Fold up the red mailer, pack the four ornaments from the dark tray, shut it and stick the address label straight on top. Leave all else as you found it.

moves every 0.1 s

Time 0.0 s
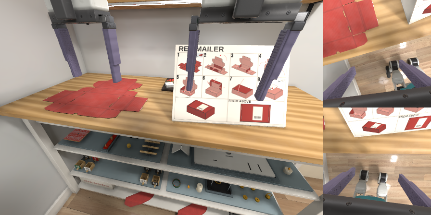C531 R533529314500600500594500465128e569483251 L455528337500600500594500465128e408484283 E520531

hold
R500498500 L500498500
R500494500e500494500 L500494500e500494500
R500489500e500488500 L500489500e499488500
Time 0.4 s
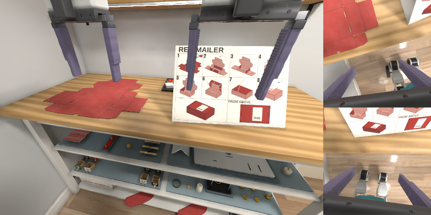C531 R533528314500600500594500465128e568484251 L455528337500600500594500465128e408484283 E520531

R500484500e501483500 L500484500e499483500
R500479500e500480500 L500480500e500480500
R500475500e498478500 L500475500e502478500
R500474500e497479500 L500474500e502478500
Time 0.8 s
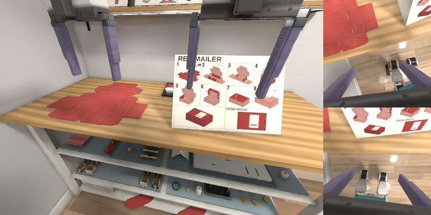C531 R533527314500600500594500465128e568484251 L455527337500600500594500465128e409484283 E520531

R500477500e499480500 L500477500e501479500
R500480500e500480500 L500480500e500479500
R500480500e500480500 L500480500e500479500
R500481500e501480500 L500480500e500480500
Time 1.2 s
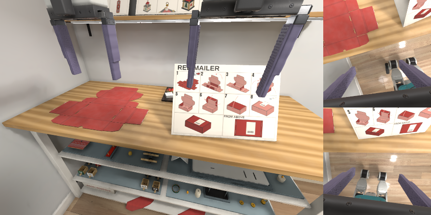C531 R533527314500600500594500465128e568484251 L455526337500600500594500465128e409484283 E520531

R500480500e500480500 L500480500e500480500
R500481500e500480500 L500481500e499480500
R500480500e500480500 L500480500e500480500
R500479500e500480500 L500479500e500480500
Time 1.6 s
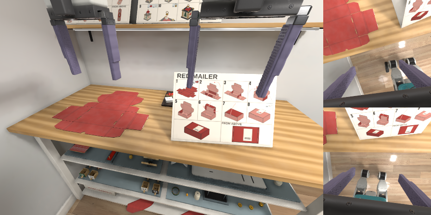C531 R533527314500600500594500465128e568484251 L455526337500600500594500465128e409484283 E520531

R500479500e500480500 L500479500e500479500
R500480500e500479500 L500480500e500479500
R500481500e501479500 L500481500e499480500
R500480500e500479500 L500480500e500479500
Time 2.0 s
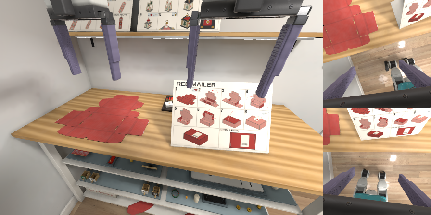C531 R533527314500600500594500465128e568484251 L455526337500600500594500465128e409484283 E520531

R500480500e500479500 L500480500e500479500
R500480500e500479500 L500480500e500479500
R500481500e501479500 L500481500e499480500
R500484500e502480500 L500484500e498481500
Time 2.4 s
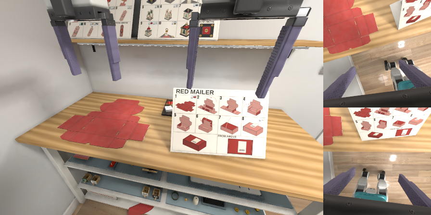C531 R533528314500600500594500465128e568484251 L455527337500600500594500465128e409484283 E520531

R500489500e503484500 L500489500e498485501
R500494500e502492500 L500494500
Re500498500
hold
hold
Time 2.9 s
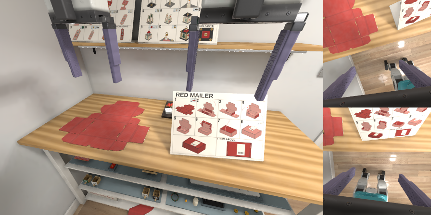C531 R533529314500600500594500465128e569483251 L455528337500600500594500465128e408484283 E520531

hold
E488507
L500500500 E463520
E437535
E425542
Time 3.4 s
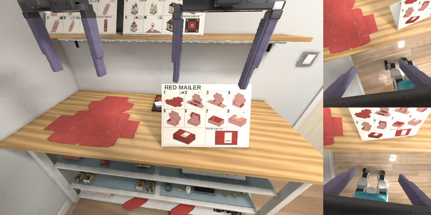C534 R522527318500600500597500477128e565482260 L442527331500600500597500477128e402482272 E513535

E436536
hold
hold
hold
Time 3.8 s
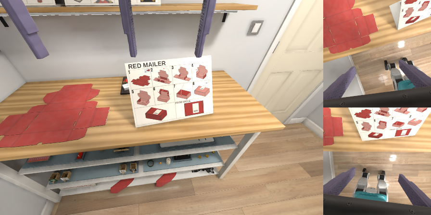C541 R502525322500600500600500499128e557479275 L421524318500600500600500499128e395479251 E500542

hold
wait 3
B500500502
B500500510
B500500522
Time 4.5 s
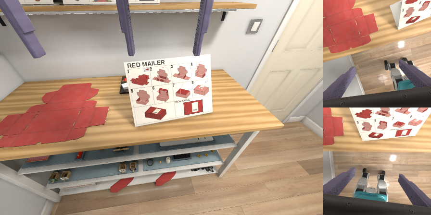C542 R502524322500600500600500499128e556479275 L421524317500600500600500499128e394479251 E500542

R499500500 L499500499 B500500534
R498500500 L498500499 B500500544
B500500554
B500500562
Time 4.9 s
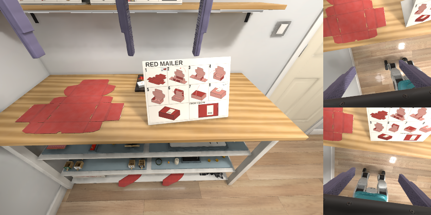C542 R501524322500600500600500499128e556479275 L420524317500600500600500499128e394479250 E500542

B500500569
R499500500 L499500499 B500500573
B500500576
B500500576
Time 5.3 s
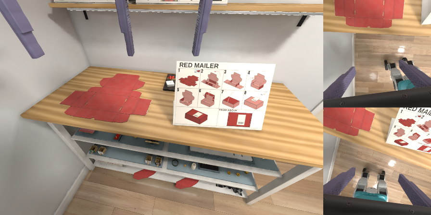C542 R501525322500600500600500499128e556479275 L420524317500600500600500499128e394479250 E500542

B500500575
B500500572
B500500568
B500500561
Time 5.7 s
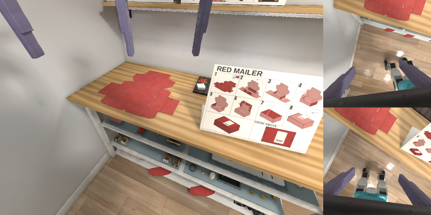C542 R501525322500600500600500499128e556479275 L420524317500600500600500499128e394480250 E500542

B500500552
R501500500 B500500542
L501500501 B500500531
B500500519
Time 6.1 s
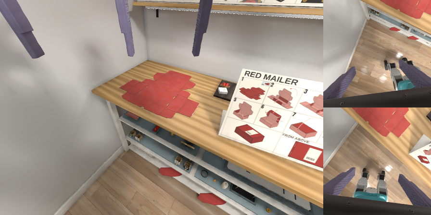C542 R501525322500600500600500499128e556479275 L420524317500600500600500499128e394480250 E500542

R501500500 L502500501 B501500508
R502500500 B506500501
B516500499
B528500500
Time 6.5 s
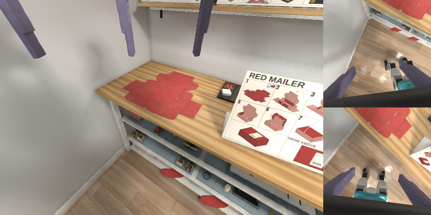C541 R502524322500600501600500499128e556479276 L420524317500600500600500499128e394479251 E500542

B539500501
B548500501
B555500500
B560500500
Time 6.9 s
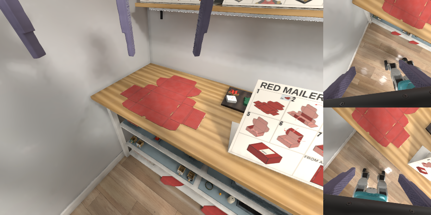C542 R502524322500600500600500499128e557479275 L420524317500600500600500499128e395479251 E500542

L500500501 B564500500
B566500500
B565500500
B561500501
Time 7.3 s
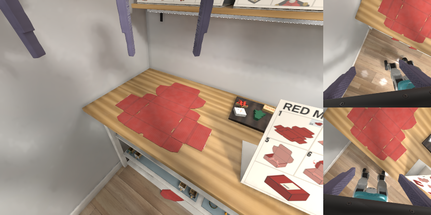C542 R502525322500600500600500499128e557479279 L420524317500600500600500499128e395479254 E500542

B556500501
B549500500
B540500500
B530500500
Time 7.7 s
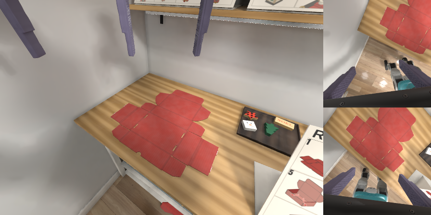C542 R502525322500600500600500499128e556479277 L420524317500600500600500499128e395479252 E500542

B520500500
hold
B501500495
B499500485
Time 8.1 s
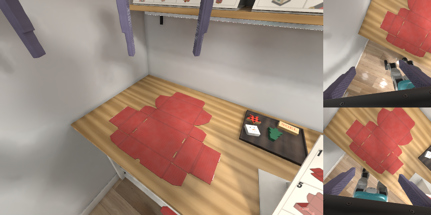C542 R502525322500600500600500499128e557479275 L420524317500600500600500499128e395479250 E500542

B500500473
L502501502 B501500461
B501500451
R502500500 L501500501 B501500443
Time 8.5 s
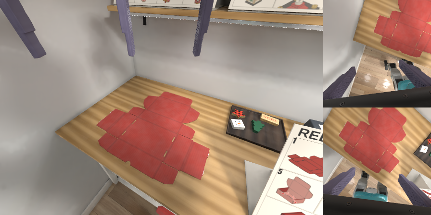C542 R502525322500600500600500499128e557479275 L421524317500600500600500499128e395479250 E500542

B500500436
B500500429
L501500500 B500500425
B500500423
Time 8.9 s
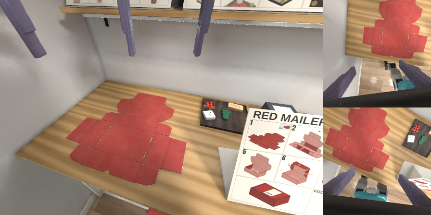C542 R502525322500600500600500499128e557479275 L421524318500600500600500499128e395479251 E500542

B500500423
B500500424
B500500427
B500500432
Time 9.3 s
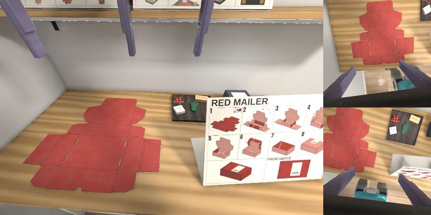C542 R502525322500600500600500499128e559479274 L421524318500600500600500499128e396479254 E500542

B500500439
B500500447
B500500457
L499500499 B500500468
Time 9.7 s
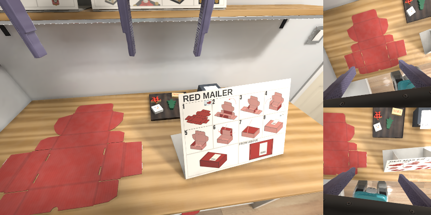C542 R502525322500600500600500499128e557479275 L421524318500600500600500499128e395479251 E500542

R499499500 B500500479
B500500490
R498500499 L498500500
hold
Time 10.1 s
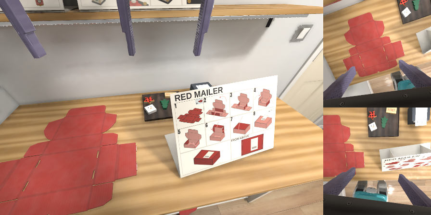C542 R502524322500600500600500499128e556479275 L421524317500600500600500499128e395479251 E500542

hold
hold
hold
hold
L498500499500500499500
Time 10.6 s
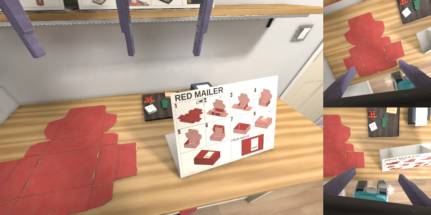C542 R502524322500600500600500499128e556479275 L420524317500600500600500499128e395479251 E500542

L495500499501501498500
L491501498503503496500e490504489
L488502497505504494500e486505483
L486502495506505492500e481509480
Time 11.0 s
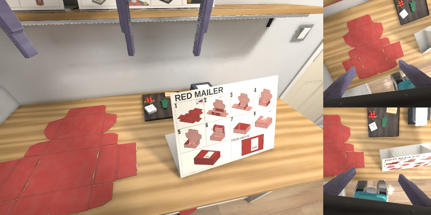C542 R502524322500600500600500499128e556479275 L417524317506600504600494496128e390481246 E500542

L485504494507507491500e478513478
L485506494508509489500e476518476
L487508495510510488500e474523474
L491510496512512487500e473529474
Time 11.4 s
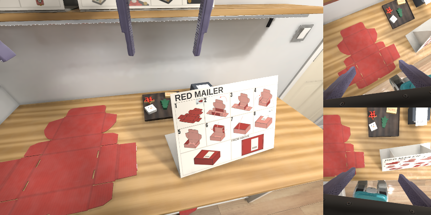C542 R502524322500600500600500499128e556479275 L411526314521597513597481484128e380489236 E500542

L497512496514514485500e473534475
L504514498516516484500e474540477
L512513500518518484500e476545483
L522511501520519483500e479550489
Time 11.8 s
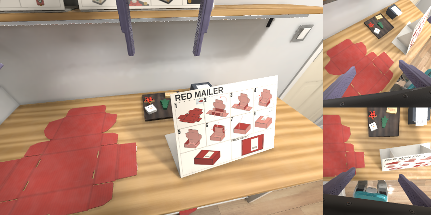C542 R502524322500600500600500499128e556479275 L411532313547584526584467457128e368506226 E500542

L532507502521520483500e482554496
L540509504519519483500e487553505
L545518505512515482500e491552511
L538528506504509485500e496548515
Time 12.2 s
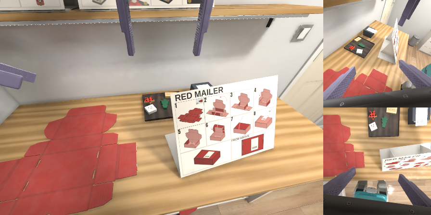C542 R502524322500600500600500499128e556479275 L429538315577557529555464424128e362529228 E500542

Re501500500 L528534508499505491500e500540517
L528537508497504494500e502533519
L536533506497506494500e505530524
L540531502496507495500e507528525
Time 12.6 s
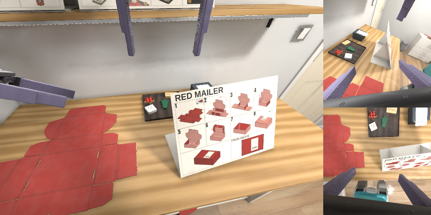C542 R502524322500600500600500499128e556479275 L443553317586548520543456421128e363545237 E500542

L541526499497507497500e508523524
L540522496498507498500e508518521
L538518494499508498500e508514520
L534515493499507498500e508511518
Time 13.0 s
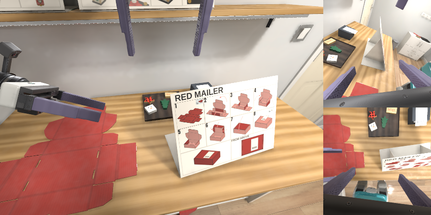C542 R502524322500600500600500499128e556479275 L461563316589544508531452418128e367554247 E500542

L528512493500506499500e507509515
L523508493500505500500e506506513
L517506495500504500500e505504510
L510504497
